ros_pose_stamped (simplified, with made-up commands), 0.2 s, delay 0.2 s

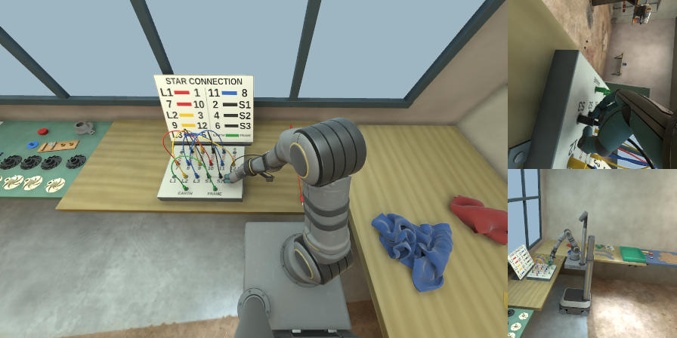R 373 253 57, 56 42 -72, -60 80 0, 11, tips 14 23 90, 14 56 91, 5 36 60. Base. Head 0 57. Camera 9 159 664, 54 0 -84, 0 -100 0
pose: {position: {x: 0.3729, y: 0.2529, z: 0.0569}, orientation: {x: -0.292, y: 0.879, z: 0.118, w: 0.357}}
gripper: {position: 0.0109}
thumb: {thumb_x: 0.0141, thumb_y: 0.0228, thumb_z: 0.0902}
index: {index_x: 0.0144, index_y: 0.0561, index_z: 0.0913}
middle: {middle_x: 0.0053, middle_y: 0.0365, middle_z: 0.0604}
base: {forward: 0.0000, left: 0.0000, turn_left: 0.000}
head: {pan: -0.002, tilt: 0.999}

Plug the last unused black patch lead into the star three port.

pose: {position: {x: 0.3752, y: 0.2559, z: 0.0499}, orientation: {x: -0.292, y: 0.880, z: 0.118, w: 0.357}}
gripper: {position: 0.0033}
thumb: {thumb_x: 0.0151, thumb_y: 0.0272, thumb_z: 0.0903}
index: {index_x: 0.0155, index_y: 0.0495, index_z: 0.0914}
middle: {middle_x: 0.0047, middle_y: 0.0371, middle_z: 0.0636}
head: {pan: -0.003, tilt: 0.999}
